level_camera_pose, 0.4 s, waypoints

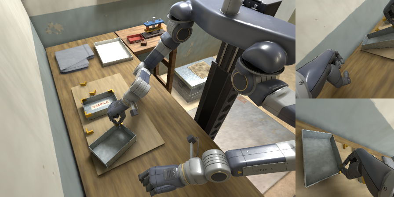R -147 687 494, -1 100 -2, -100 -1 -7, 0, tips 16 40 122, 17 52 123, 7 44 69, -10 40 61, -21 40 56. L 11 632 198, -34 94 -2, 94 34 6, 14, tips 18 -26 106, 17 -68 108, 6 -44 74, -10 -40 66, -21 -39 59. Base. Camera 761, 0 72 69, 100 0 0
R463672374499600498400499493000t500500500i500500500m500500500r500500500l500500500 L503658300466594498594534506014t500500500i500500500m500500500r500500500l500500500 B500500500

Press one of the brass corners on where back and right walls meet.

R462666376500600499400500493007t499491502i497511503m500500504r500500504l500500504 L503658300466594498594534506015t500499500i501501500l500500501
